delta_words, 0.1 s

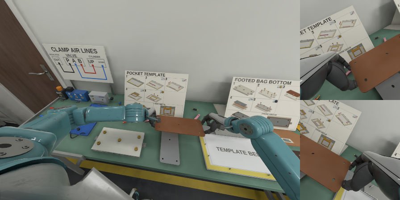R 294 468 316, -30 95 6, 15 -2 99, 25, tips 15 19 124, 15 75 125, 6 43 75. L 28 470 357, 31 95 -2, -14 2 -99, 22, tips 14 -21 124, 15 -73 125, 7 -43 73. Base. Head 28 41. Camera 554, 0 65 76, 100 0 0

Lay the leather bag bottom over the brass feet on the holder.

R left 42 up 1 away 29 tipaway 0 close 1t504500500i500499500m500500500 L left 37 up 2 away 27 tipaway 0 open 1t502501500i500500499m500500500 B500500500
